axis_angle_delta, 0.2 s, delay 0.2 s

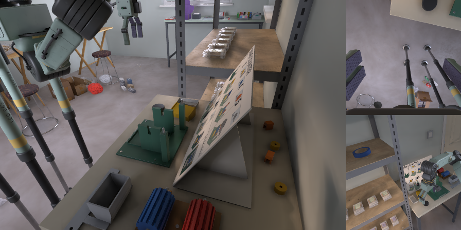R 480 188 264, 0 0 -100, 0 -100 0, 120. Base. Camera 765 -600 435, -15 83 -54, 99 14 -5

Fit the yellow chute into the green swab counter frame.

position: 1.0 -0.5 -0.5; gripper: 7.9
